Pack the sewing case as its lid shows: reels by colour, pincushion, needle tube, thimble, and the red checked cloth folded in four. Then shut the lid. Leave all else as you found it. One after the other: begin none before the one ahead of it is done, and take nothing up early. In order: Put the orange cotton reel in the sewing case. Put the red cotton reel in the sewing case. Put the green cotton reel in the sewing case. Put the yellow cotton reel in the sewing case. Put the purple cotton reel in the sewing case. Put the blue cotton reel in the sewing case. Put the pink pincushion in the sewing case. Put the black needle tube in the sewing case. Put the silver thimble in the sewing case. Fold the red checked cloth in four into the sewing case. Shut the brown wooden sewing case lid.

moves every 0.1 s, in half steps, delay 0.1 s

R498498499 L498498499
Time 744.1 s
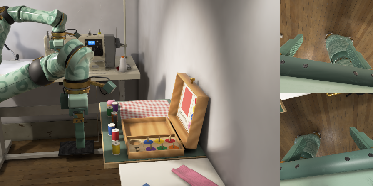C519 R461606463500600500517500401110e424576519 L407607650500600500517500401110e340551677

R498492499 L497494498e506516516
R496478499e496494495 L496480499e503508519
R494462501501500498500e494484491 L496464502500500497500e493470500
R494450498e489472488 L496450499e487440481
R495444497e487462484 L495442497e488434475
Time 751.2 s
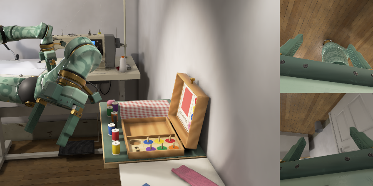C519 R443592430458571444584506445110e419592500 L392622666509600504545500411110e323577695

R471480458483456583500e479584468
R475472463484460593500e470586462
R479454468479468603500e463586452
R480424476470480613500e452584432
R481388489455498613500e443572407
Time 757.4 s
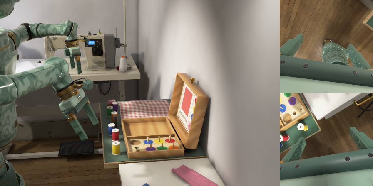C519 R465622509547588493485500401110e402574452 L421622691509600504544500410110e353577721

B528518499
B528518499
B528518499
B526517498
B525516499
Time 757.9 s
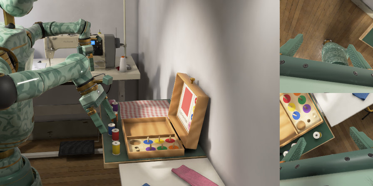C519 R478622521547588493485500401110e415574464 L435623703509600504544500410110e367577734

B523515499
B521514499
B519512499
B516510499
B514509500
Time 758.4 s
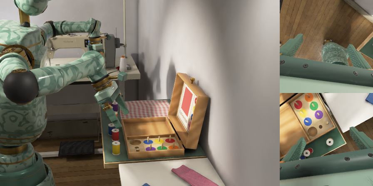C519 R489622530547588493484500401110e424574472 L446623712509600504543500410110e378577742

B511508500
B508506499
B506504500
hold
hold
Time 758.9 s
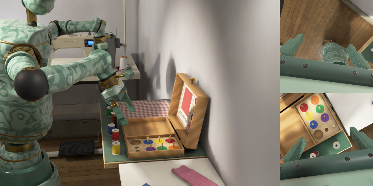C519 R493622534547588493484500401110e428574476 L450622716509600504543500410110e381577746

hold
hold
hold
E496500
E476497
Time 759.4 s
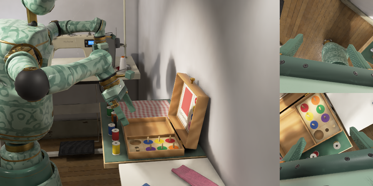C519 R493622534547588493484500401110e428574476 L450623716509600504543500410110e381577746

E447494
E421492
E413491
E428492
hold
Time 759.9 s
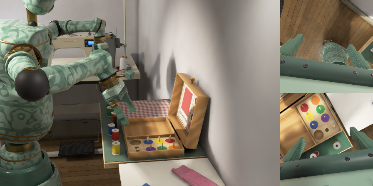C519 R493622534547588493484500401110e428574476 L450622716509600504543500410110e381577746

hold
hold
hold
hold
hold
hold
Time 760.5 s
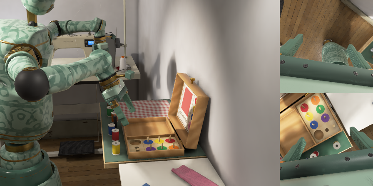C519 R493622534547588493484500401110e428574476 L450622716509600504543500410110e381577746

R493502519500500502460
R487508543501498506460
R481512566500496510460
R475516583502496514463
R471518595501496516500
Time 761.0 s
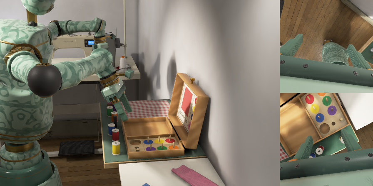C519 R489624547541591494487500401044e440571482 L450622716509600504543500410110e381577746

R470520599501494516500
R472520599501494516500
R470520599503494517500
R470518600504494515500
R470518599504496515500
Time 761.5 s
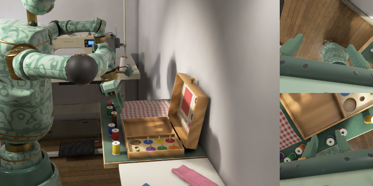C519 R481630575527596497492499400044e462570504 L450622716509600504543500410110e381577746

R470518599503496517500
R473518595502494514500
R477520581502496511500
R482522564503498509500
R487522541
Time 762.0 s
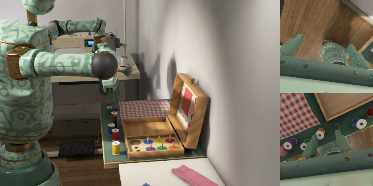C519 R474636598515599498495499400044e473574527 L450623716509600504543500410110e381577746

R493520519
R499512506
hold
hold
R498498500
hold
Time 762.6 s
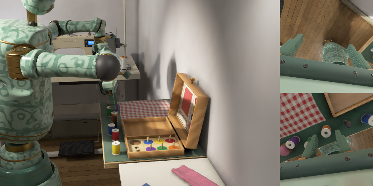C519 R473639601515599499495500400044e474576529 L450622716509600504543500410110e381577746

hold
R500514500
R500532500
R500540500
R500540500
R500532502
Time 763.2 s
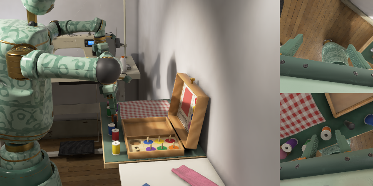C519 R473646601514599499495500400044e474581530 L450623716509600504543500410110e381577746

R498520500
R498510500
hold
hold
hold
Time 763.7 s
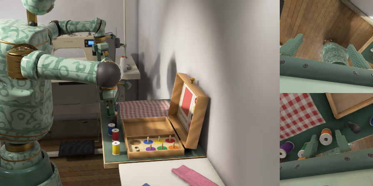C519 R473650601515599499495500400044e474582530 L450622716509600504543500410110e381577746

hold
R500498500500500500478
hold
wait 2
R498496500
R498478500500500500493
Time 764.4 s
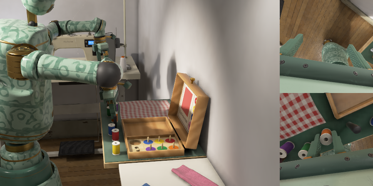C519 R473649601514599499495500400027e474582530 L450623716509600504543500410110e381577746

R500456498500500500504
R505434495
R514420486
R535436461
R555464438500500500500
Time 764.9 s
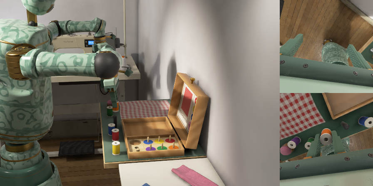C519 R477633597515599499496500400027e472571524 L450623716509600504543500410110e381577746

R565486423
R568496420
R567500422
R567500422
R567500422
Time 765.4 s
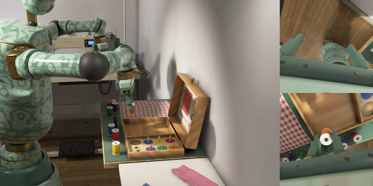C519 R496632576514599499496500400027e464570507 L450623716509600504543500410110e381577746

R568502420
R569502422
R569500422
R567500422
R567500422
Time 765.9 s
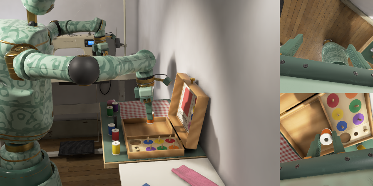C519 R515632554514599499496500400027e459571500 L450622716509600504543500410110e381577746

R567500422
R565502425
R555510438
R542518452
R524524474
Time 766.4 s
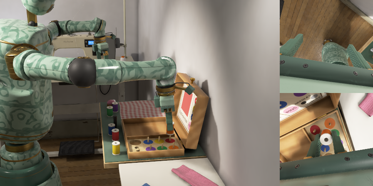C519 R531634536514599499496500400027e460572501 L450622716509600504543500410110e381577746

R508524491
R502514500
hold
hold
hold
hold
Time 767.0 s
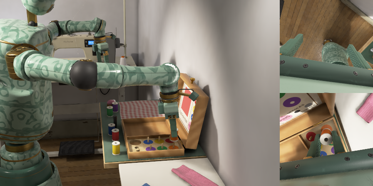C519 R532638535515599499496500400027e460574501 L450622716509600504543500410110e381577746

hold
R498498500
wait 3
R498504502
R498512502
R498518500
R500520500
R500520500
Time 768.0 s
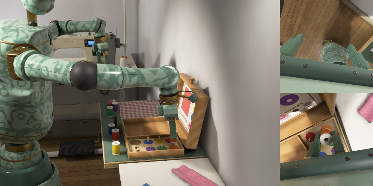C519 R532641535515599499496500400027e460576501 L450622716509600504543500410110e381577746

R498520500
R500516500
R500512500
R498506500
hold
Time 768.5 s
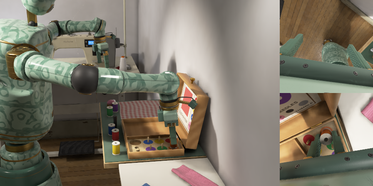C519 R532645535514599499496500400027e461578502 L450622716509600504543500410110e381577746

hold
hold
R500498500500500500513
hold
hold
hold
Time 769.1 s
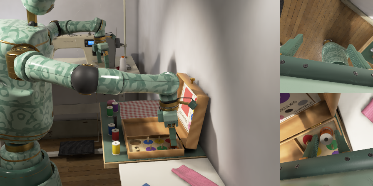C519 R532645535514599499496500400040e461578502 L450622716509600504543500410110e381577746

R498490500
R498470500500504500500
R487452504500508500500
R467442515500510500500
R444452523500512500500
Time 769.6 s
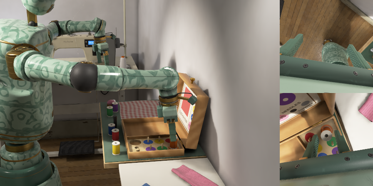C519 R530638536515599498492500400040e459573499 L450623716509600504543500410110e381577746

R420478532500514500500
R407498538500514500500
R405504539502514502500
R405504539502514502500
R405504539500514502500
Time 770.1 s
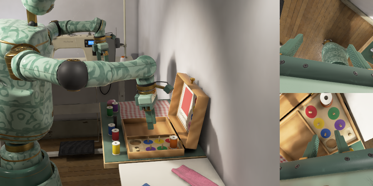C519 R508634545515599497479500402040e451572491 L450623716509600504543500410110e381577746

R405504539500514502500
R405504537500514502500
R414506533500512502500
R429510529
R448516522502504502500
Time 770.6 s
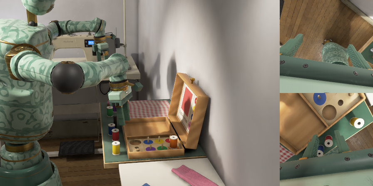C519 R483635554515599494467500405040e449573490 L450622716509600504543500410110e381577746

R470520511
R487516504
R496506501
hold
hold
